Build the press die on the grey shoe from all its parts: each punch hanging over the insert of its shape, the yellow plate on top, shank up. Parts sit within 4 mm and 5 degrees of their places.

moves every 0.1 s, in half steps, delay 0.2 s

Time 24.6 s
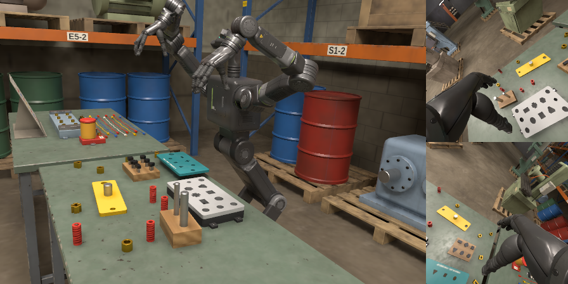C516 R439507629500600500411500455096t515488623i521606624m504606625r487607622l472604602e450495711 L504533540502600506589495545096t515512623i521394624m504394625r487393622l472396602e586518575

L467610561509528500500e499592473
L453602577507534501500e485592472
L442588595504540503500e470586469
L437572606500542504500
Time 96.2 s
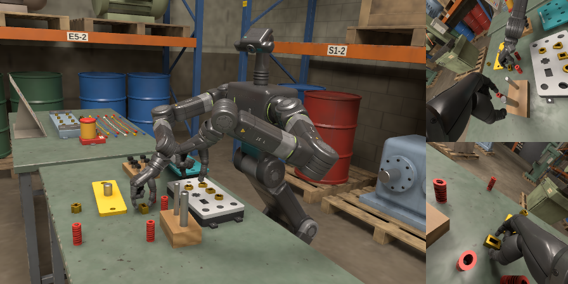C516 R448635533504599485415495448020t515522624i515571626m506543573r490540564l479539558e452576631 L493588490500600500586499449026t515482625i515425625m507457574r490460566l478461559e581570488

R501496502
hold
R501484502r500501501
R500470504
R500460504
R502458504
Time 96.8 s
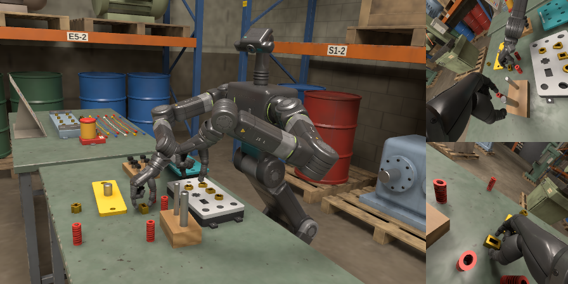C516 R448633533504599485415495448020t515522624i515571626m506543574r491540566l478539559e451575631 L493588490500600500586499449026t515482625i515425625m507457574r490460566l478461559e581570488

R501468502
R501484502
hold
hold
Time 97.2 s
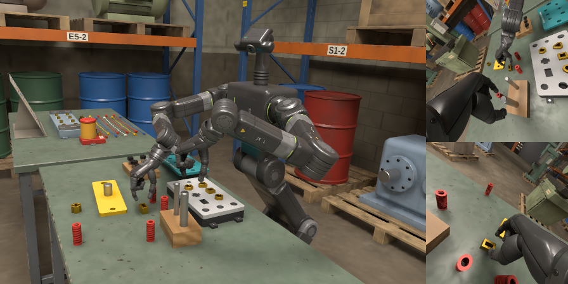C516 R448626533504599485415495448020t515522624i515571626m506543574r491540566l478539559e450572631 L493588490500600500586500449026t515482625i515425625m507457574r490460566l478461559e581570488

R502488499508498502500t500498500i500502500
R503482496516496505500
R506498494519494506500t500498500
R504522495519494506500
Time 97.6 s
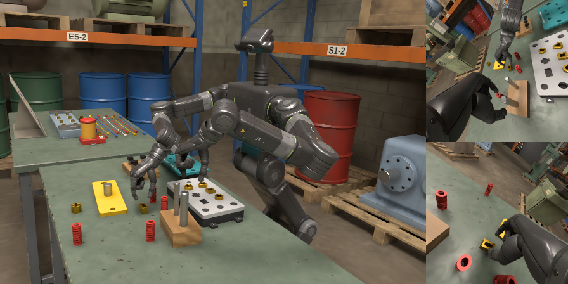C516 R448626533503599487415496447020t515522624i515572626m506543574r491540566l478539559e450571630 L493588490500600500586499449026t515482625i515425625m507457574r490460566l478461559e581570488

R504534498
R501534502
R500522504500500500500
hold
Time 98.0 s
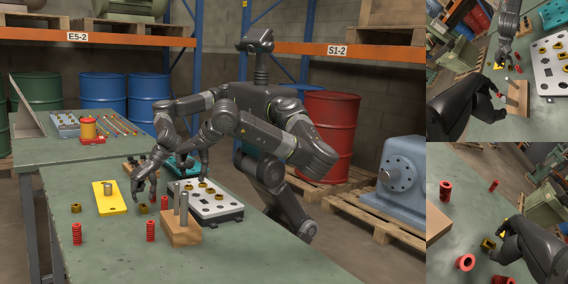C516 R449629532500600499417500444023t515520624i515573626m506543574r491540566l478539559e453569624 L493588490500600500586500449026t515482625i515425625m507457574r490460566l478461559e581570488

hold
hold
hold
hold
R501504502t500505500i500493499
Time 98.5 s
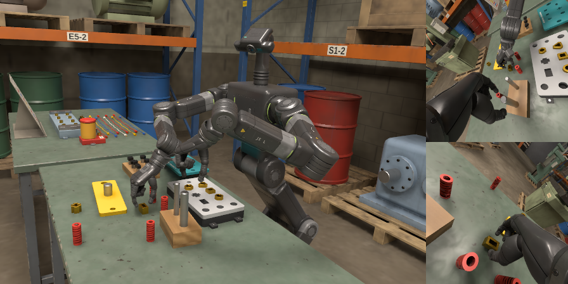C516 R449632532500600500417500444023t515520624i515573626m506543574r491540566l478539559e454571624 L493588490500600500586500449026t515482625i515425625m507457574r490460566l478461559e581570488

R501510502
R501512502t500505500i500494500
R501510502t500504500i500496500
Rt500504500i500496500
Rt500504500i500495500
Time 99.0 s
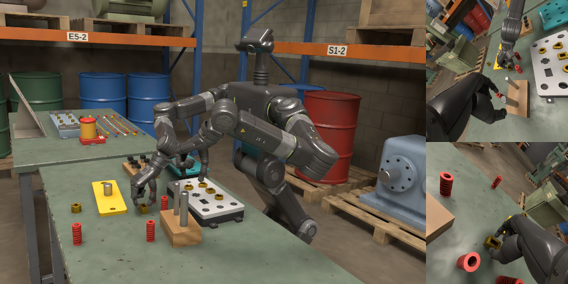C516 R449634532500600500417500444015t515525624i515567625m506543574r491540566l478539559e454572624 L493588490500600500586499449026t515482625i515425625m507457574r490460566l478461559e581570488

Rt500504500i500495500
Rt501500500i500499500
Rt501506498i501494498m500500499r500500499
Rt501513497i502488496m500500497r500500497l501501498
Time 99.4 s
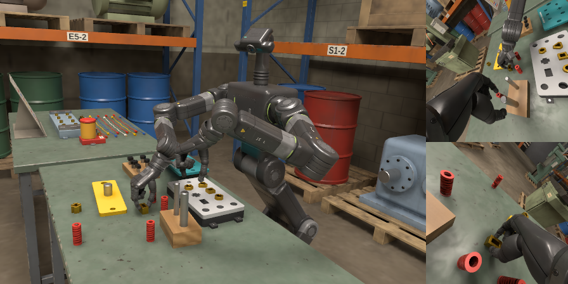C516 R449634532500600500417500444010t515528624i515563626m506543574r490540566l478539559e454572624 L493588490500600500586499449026t515482625i515425625m507457574r490460566l478461559e581570488

Rt501517495i502484494
R501492502m500500497r500500497l501501497
R502464504t501517495i503484495m500500497r500500497
R506430503m500500497l500500498
R521410505501500502500m500500497r499500497l500500498
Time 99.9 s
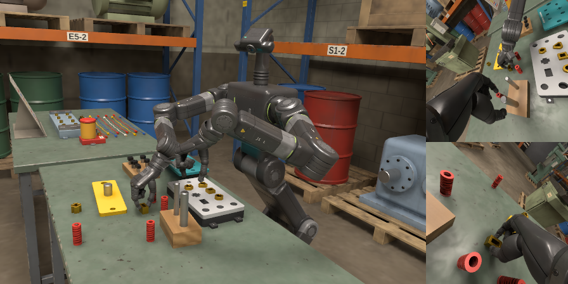C516 R449632532500600500417500444008t515529624i515562625m506544570r491540562l479540556e454571624 L493588490500600500586499449026t515482625i515425625m507457574r490460566l478461559e581570488

R541406505m500500497l500500498
R572418507500502500500t502517495m500500497r500500497l500501498e505466484
R599436511500504500500e514478475
R617464515502504499500m500500497r500501498l500501498e526490459
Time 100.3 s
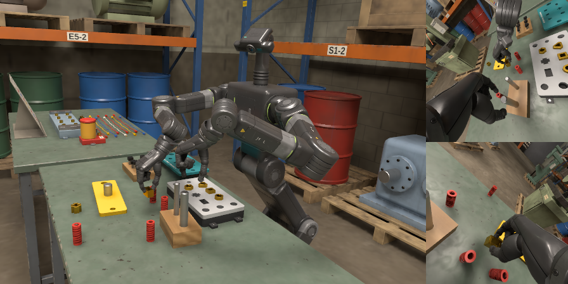C516 R455616532499600500417499444008t514530624i516562625m506544567r490540560l479540554e453564623 L493588490500600500586499449026t515482625i515425625m507457574r490460566l478461559e581570488

R627482513502506499500e534498453
R629494513e543508445
R627502513500504500500t503517495m500501499r500501499l500501499e548512445
R611522513500504500500
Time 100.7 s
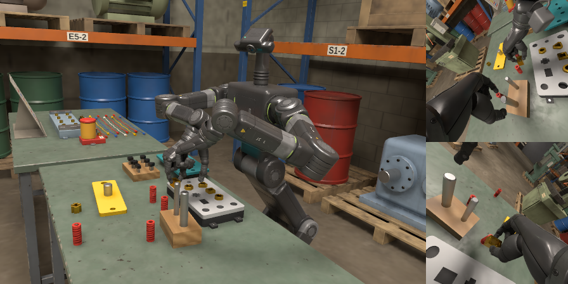C516 R483609535499600500415499447008t515530624i516562625m506544564r490541557l478541552e459561614 L493588490500600500586500449026t515482625i515425625m507457574r490460566l478461559e581570488

R585544511
R549556508502502499500r499501499
R521554505
R505534504
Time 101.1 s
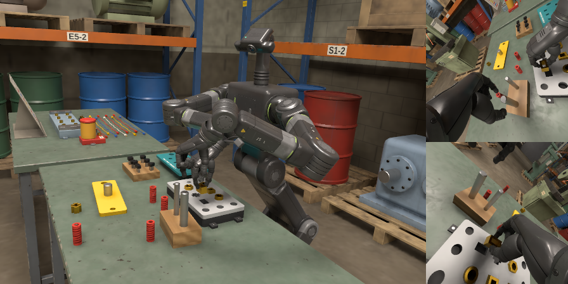C516 R500616536499600500414499449009t515530624i516562625m506545563r490542557l478542551e466565607 L493588490500600500586500449026t515482625i515425625m507457574r490460566l478461559e581570488

hold
hold
hold
R501496502
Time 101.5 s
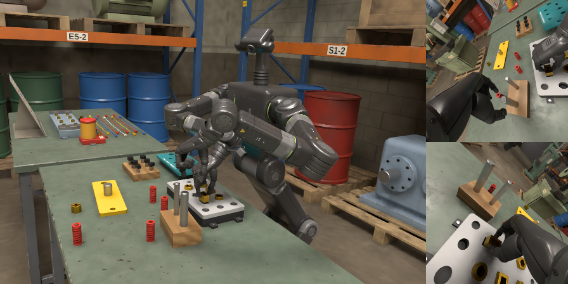C516 R501622537500600501414500449009t515530624i516562625m506545563r489542556l478542551e468568606 L493588490500600500586499449026t515482625i515425625m507457574r490460566l478461559e581570488

hold
R500496500
hold
hold
R502496504
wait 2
R502500504497500499500
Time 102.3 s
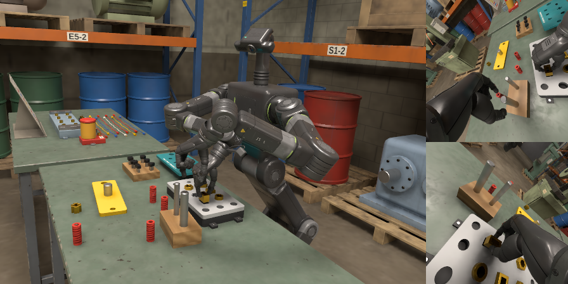C516 R502622536500600501414500449009t515530624i516562625m506545563r489542556l478542551e468568606 L493588490500600500586499449026t515482625i515425625m507457574r490460566l478461559e581570488

R502502504497502499500
R502506504
R501508502
R501510502e506514499
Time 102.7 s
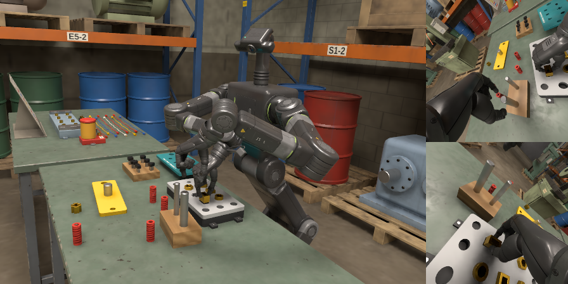C516 R502623536500600499413500450009t515530624i516562625m506545563r489542556l478542551e468569606 L493588490500600500586499449026t515482625i515425625m507457574r490460566l478461559e581570488

R502510504e505520502
R502510504e505522502
R503512501e505522502
R501496502e503496496
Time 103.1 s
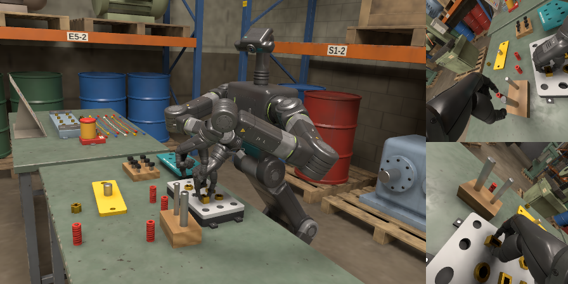C516 R502625537500600500413499450008t514530624i516562625m506545563r489542556l478542551e469572607 L493588490500600500586499449026t515482625i515425625m507457574r490460566l478461559e581570488

R503492501t505516495r500501500
hold
hold
hold
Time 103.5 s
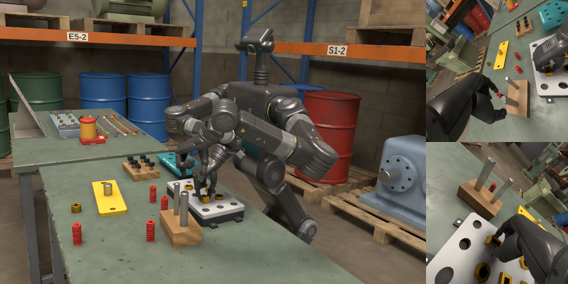C516 R502625536500600500413500450008t515530624i516562625m506545563r490543556l478542551e469572606 L493588490500600500586500449026t515482625i515425625m507457574r490460566l478461559e581570488

hold
R503486501
R503478501
R501482502
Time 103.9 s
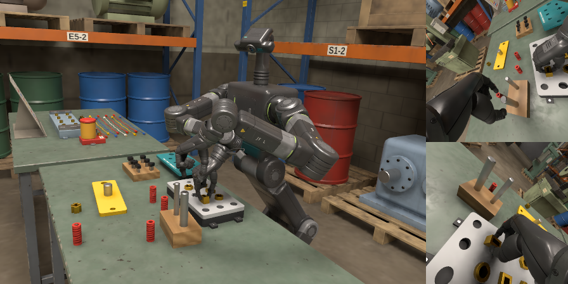C516 R502625536500600500413500450008t515530624i516562625m506545563r490543556l478542551e468572607 L493588490500600500586499449026t515482625i515425625m507457574r490460566l478461559e581570488

R500490504
hold
hold
hold
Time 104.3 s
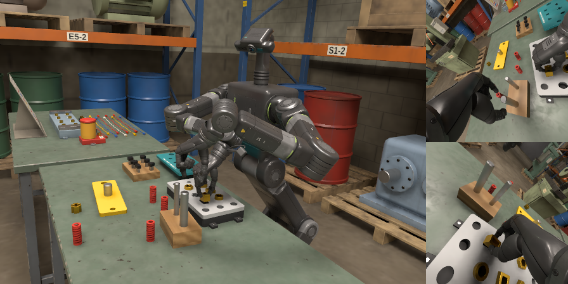C516 R502622536500600500413500450009t517530624i516562625m506545563r490543556l478542551e468570606 L493588490500600500586500449026t515482625i515425625m507457574r490460566l478461559e581570488

hold
Rt500516495i502483494
R499498503
hold
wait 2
